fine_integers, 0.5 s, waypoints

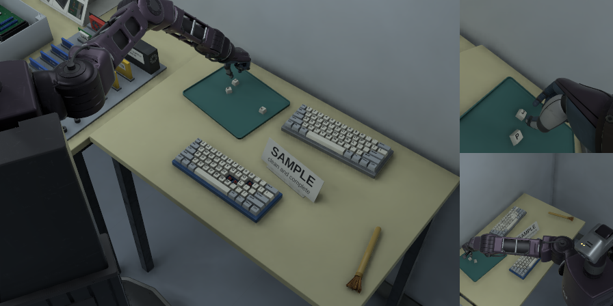R 412 -619 53, 0 0 -100, 37 -93 0, 11, tips 12 23 104, 13 56 106, 5 37 62, -8 34 55, -18 32 50. Base. Camera -845 -168 1260, 61 -21 -76, -35 -94 -2
41197,-61904,5260,-30823,-5866,-26,1112,1244,2282,10397,1279,5644,10563,520,3664,6222,-823,3398,5547,-1815,3249,4999,0,0,0

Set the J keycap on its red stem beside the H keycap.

41382,-61898,1789,-30791,-5989,-40,1134,1262,2333,10401,1290,5576,10508,509,3678,6199,-823,3398,5559,-1760,3261,4979,-3,-19,-1
